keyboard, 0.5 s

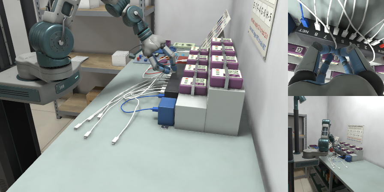R 103 362 1012, 58 80 -15, 60 -29 75, 22, tips 0 -16 154, 5 0 151, 0 25 158, -27 0 160. Base. Camera 1276, 0 44 90, 100 1 0

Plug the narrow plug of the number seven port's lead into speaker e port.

> d11 f13 s1 k3 q3 j5 x15
